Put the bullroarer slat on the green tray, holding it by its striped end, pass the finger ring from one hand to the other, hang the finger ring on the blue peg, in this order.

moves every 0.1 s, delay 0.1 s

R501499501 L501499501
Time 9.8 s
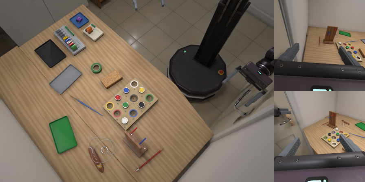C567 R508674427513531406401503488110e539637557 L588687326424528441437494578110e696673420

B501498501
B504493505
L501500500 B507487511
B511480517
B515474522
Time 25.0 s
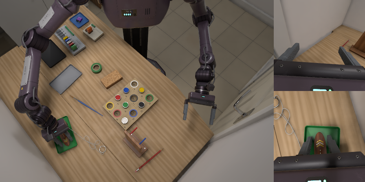C567 R404756292526588460416500446042e380684393 L561727308481528406402494518110e581713450

R503489501500502501500
R506478500499503501506
R511466498498506501500
R516461497498509502500e500498498
R523466495497513503500
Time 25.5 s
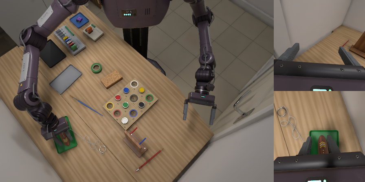C567 R408742291520588456411497454042e379682394 L560727308481528406402494518110e581713450

R529477493496516504500
R532486492497517504500
R533493492498517503500
R534498493499517501500
R535501494501517500500
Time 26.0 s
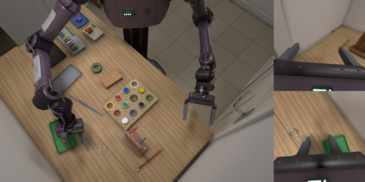C567 R425736287500586449402491485048e388687386 L561727308481528406402494517110e580713450

R535504494504517497500
R536508495505516495500
R536518495505513495500
R534524495505510495500
R526522497503507497500
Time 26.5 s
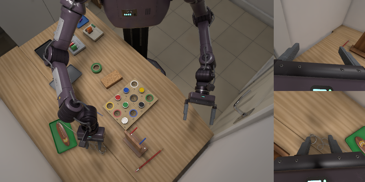C567 R445744283494591459401499512048e407692374 L561727308482528406402494517110e580713450

R516516499501504498500
R507509501
hold
hold
hold
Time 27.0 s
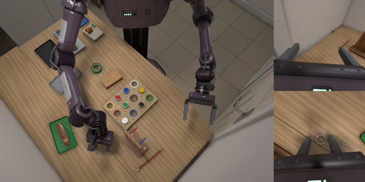C567 R449748282494591460401500516048e410693374 L561727308481528406402494518110e581713450

hold
hold
hold
R499499501
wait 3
R499505501
R498512501
R497515501
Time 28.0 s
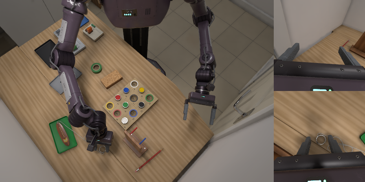C567 R449750282494591460401500515048e409693374 L561727308481528406402494518110e581713450

R498514500
R499513501
R500509501
R499504501
R500501501
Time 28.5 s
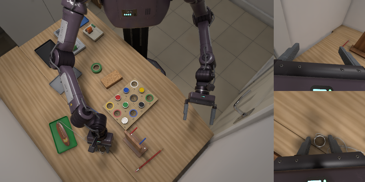C567 R448757282494591460401500515048e409694375 L561727308481528406402494518110e581713450

hold
R500500502500500500481
hold
hold
hold
hold
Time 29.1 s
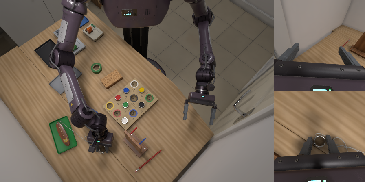C567 R449757282494591460401500516034e409694375 L561727308481528406402494518110e581713450

hold
hold
R500500501500500500493
R500500501500500500504
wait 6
R501491503501499498500e502502501 L493498503501502500460
R502479505501498495500 L484496505502505499460
R505466508502497490500 L475493507502508498460
R507458511503496487500 L468491509503510498500
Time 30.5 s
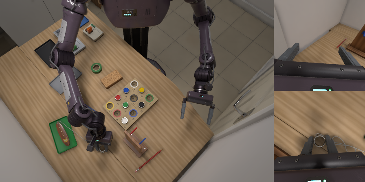C567 R450749284502592461401508513034e408694376 L554726310475531408403495524099e582712450

R508461515504495485500 L463491511504512498460
R509468519505494484500e488491499 L460491511504513498470e506500486
R511474521505494483500e481488501 L459491511505514498500e504501483
R511478522505494483500e479488504 L459490512505514498500
R511481524505493483500e480491507 L459490512505513498500
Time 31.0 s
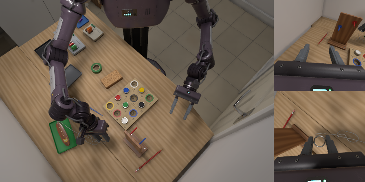C567 R455732294533589470407536504034e400690377 L532721316455540420412495547054e586712443

R512482524504493483500e483495509 L460490512505513498500
R512483524504494482500e484496511 L460490513504514498500
R512483524504494482500e484496511 L460490513504514498500
R511483524504494483500e485496511 L460490513505514498500
R511483524504494483500e487496510 L460490513505514498500
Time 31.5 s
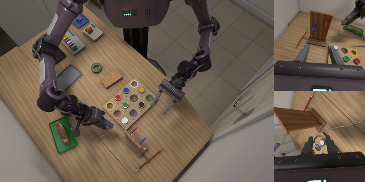C567 R461723307563576482423564498034e390688384 L510716322439548437426494567054e585712427

R511483524504493483500e488496511 L461490513505513498500
R511483524504493483500e489496510 L461490513505513498500
R511483525504494483500e489497511 L461490513505514498500
R510482525505494483500e490497511 L462490513505514499500
R509482524504494484500e491497509 L465491512504512499500e486491465
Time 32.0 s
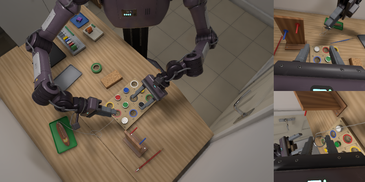C567 R467714319585552497448585497034e383686391 L488711328427555459445489583054e578710407

R509484522504494485500e493497508 L470492511503510498500e495485466
R508487517503496488500e495497506 L478493509503508499500e501483471
R506491512502497492500e497498503 L485495506502506500500e503485479
R503495507501498496500 L493497504501504500500e502491488
hold
